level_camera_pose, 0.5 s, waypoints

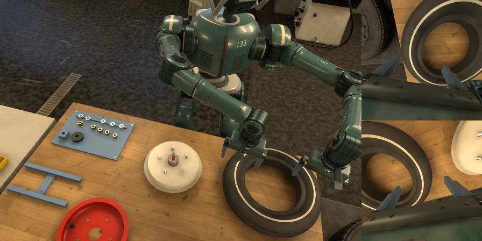R 246 749 468, 0 100 1, -94 0 35, 110. L 479 744 387, -2 100 1, -86 -2 51, 110. Base. Camera 894, 4 76 65, 100 -5 0
R562687367500600501406500535110 L620686347498600501414498551110 B500500500

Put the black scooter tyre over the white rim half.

L627687344498600500405498533110
